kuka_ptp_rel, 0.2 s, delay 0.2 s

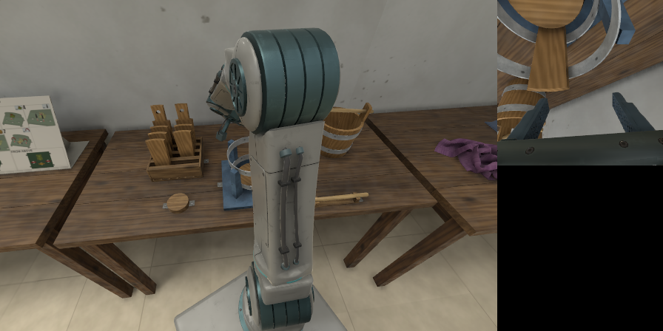R joints 22 11 10 114 -54 39 87, 533 -226 240, 30 -57 -76, 88 47 0, 84. Torso joints 464. Base. Camera -7 108 677, 60 -36 -71, -52 -85 0

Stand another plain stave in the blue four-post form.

PTP_REL {A1 -3.33, A2 1.05, A3 2.00, A4 -1.93, A5 0.04, A6 1.66, A7 -0.42}
